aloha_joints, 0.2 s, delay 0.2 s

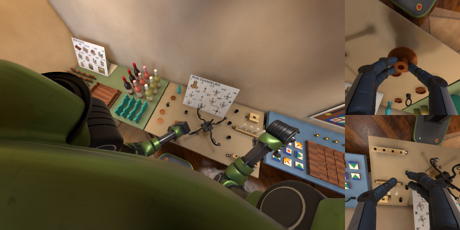R joints 21 -3 126 -31 -99 -135, 402 -399 1141, -1 3 -100, -21 98 3, 22, tips 0 -20 146, 12 19 146, -12 19 146. L joints -34 -8 87 -28 -105 -29, 358 120 882, 21 4 -98, -39 92 -5, 19, tips 0 18 144, 12 -19 146, -12 -19 146. Torso joints 844. Base. Camera 89 23 1828, 39 16 -91, 38 -92 0
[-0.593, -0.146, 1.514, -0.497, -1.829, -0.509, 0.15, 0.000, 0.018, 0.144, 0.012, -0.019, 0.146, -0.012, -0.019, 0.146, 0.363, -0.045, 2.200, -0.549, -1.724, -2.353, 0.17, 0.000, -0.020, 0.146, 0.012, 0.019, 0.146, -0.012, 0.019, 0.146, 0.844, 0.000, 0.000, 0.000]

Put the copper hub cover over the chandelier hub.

[-0.683, -0.162, 1.840, -0.645, -1.926, -0.950, 0.04, 0.000, -0.003, 0.135, 0.012, -0.001, 0.140, -0.012, -0.002, 0.140, 0.363, -0.044, 2.198, -0.549, -1.724, -2.353, 0.18, 0.000, -0.021, 0.145, 0.012, 0.019, 0.146, -0.012, 0.019, 0.146, 0.844, 0.000, 0.000, 0.000]
